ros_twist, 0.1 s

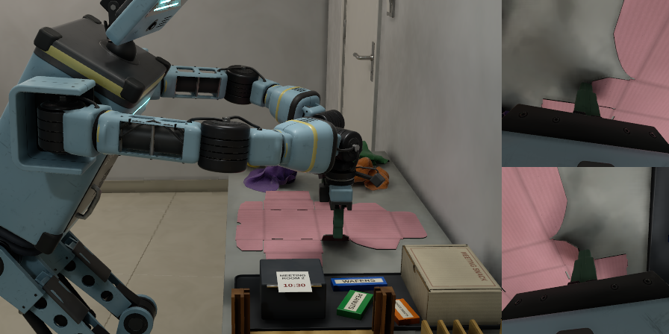R 640 -108 47, 0 -1 -100, 4 -100 1, 0. L 622 222 12, 0 2 -100, 5 -100 -2, 0. Base. Camera 553 -1576 662, -7 95 -30, 100 7 0

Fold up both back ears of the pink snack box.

right_twist: {linear: {x: -0.003, y: 0.060, z: 0.030}, angular: {x: 0.00, y: 0.00, z: 0.00}}
right_gripper: {position: 0.000}
left_twist: {linear: {x: -0.003, y: 0.018, z: 0.000}, angular: {x: 0.00, y: 0.00, z: 0.00}}
left_gripper: {position: 0.000}
cmd_vel: {linear: {x: 0.000, y: 0.000}, angular: {z: 0.00}}
